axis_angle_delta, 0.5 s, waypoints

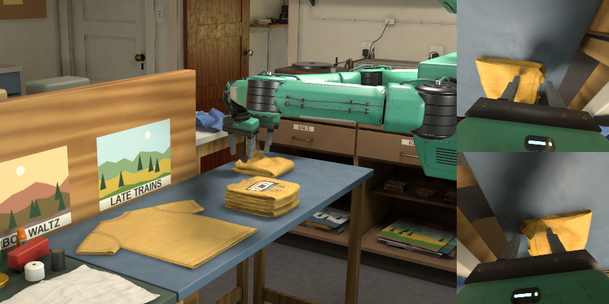R 733 -56 57, 4 17 -98, -100 -1 -4, 56. L 725 57 65, 5 -17 -98, 100 -1 5, 56. Base. Camera -327 1707 579, 54 -80 -25, -83 -56 1

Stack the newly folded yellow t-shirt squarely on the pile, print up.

right position: 0.3 0.2 3.9; rotation: -1.00 -0.10 0.02 2.5
left position: -1.5 3.7 5.2; rotation: 0.15 0.16 0.98 12.8; gripper: 4.8
base: 0.0 0.0 0.0
